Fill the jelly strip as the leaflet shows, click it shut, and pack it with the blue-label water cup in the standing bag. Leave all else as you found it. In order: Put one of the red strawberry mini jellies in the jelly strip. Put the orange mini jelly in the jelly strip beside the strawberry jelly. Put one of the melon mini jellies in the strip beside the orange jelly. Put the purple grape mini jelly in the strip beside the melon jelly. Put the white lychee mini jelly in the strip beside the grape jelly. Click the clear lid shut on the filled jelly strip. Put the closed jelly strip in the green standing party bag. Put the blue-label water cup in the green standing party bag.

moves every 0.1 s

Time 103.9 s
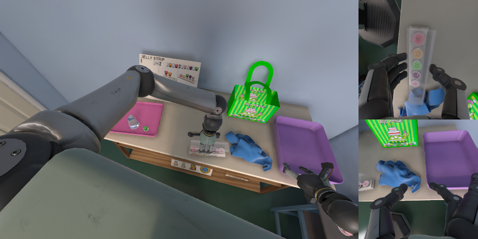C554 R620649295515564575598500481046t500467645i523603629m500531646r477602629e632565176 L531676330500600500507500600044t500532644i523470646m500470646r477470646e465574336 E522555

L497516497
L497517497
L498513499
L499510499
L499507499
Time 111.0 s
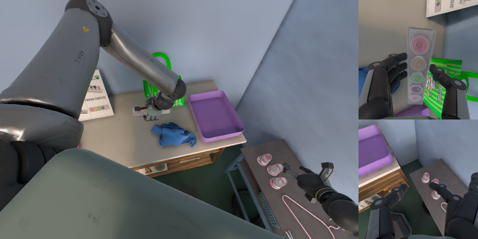C554 R622649295515564575598500481046t500467645i523603629m500531646r477602629e634566175 L456647365452578540482447583044t500532644i523470646m500470646r477470646e446535341 E522555

B528460434
R497498497501500500500 B528462435
B525467441
B520473452
B514481466
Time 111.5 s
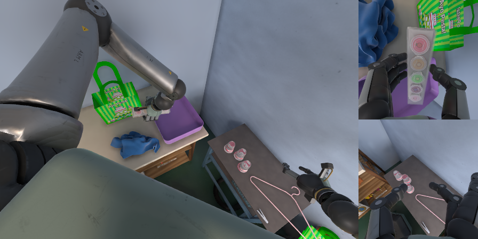C554 R620650294514564575598501481046t500467645i523603629m500531646r477602629e630566174 L453646365451578539482447583044t500532644i523470646m500470646r477470646e442534341 E522555

B508490482
hold
hold
hold
R501499499
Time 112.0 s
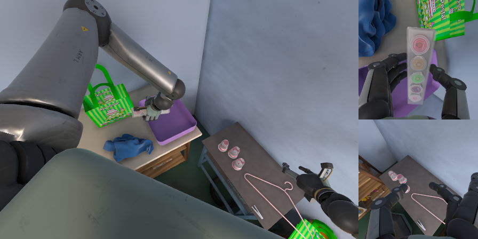C554 R620649295515564576598500481046t500467645i523603629m500531646r477602629e633566175 L454646365452578540482447583044t500532644i523470646m500470646r477470646e444534341 E522555

hold
hold
hold
hold
hold
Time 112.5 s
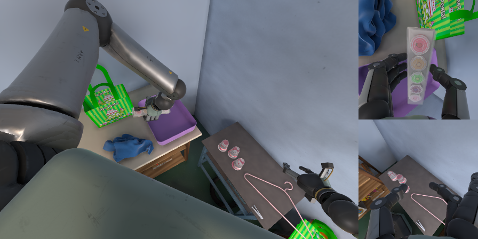C554 R620649295515564575598500481046t500467645i523603629m500531646r477602629e632566175 L454646365451578540482447583044t500532644i523470646m500470646r477470646e443534341 E522555

hold
hold
hold
L480488504500498499500
L460478509499495497500
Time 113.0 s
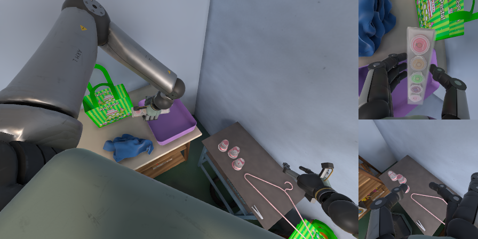C554 R620649295515564575598501481046t500467645i523603629m500531646r477602629e631566175 L451644366451578539481447583044t500532644i523470646m500470646r477470646e439533340 E522555

L450475511498494496500
L450477511498495497500
L451479512499494497500e449487481
L451480513499494497500e451490478
L452481513499494498500e450498476
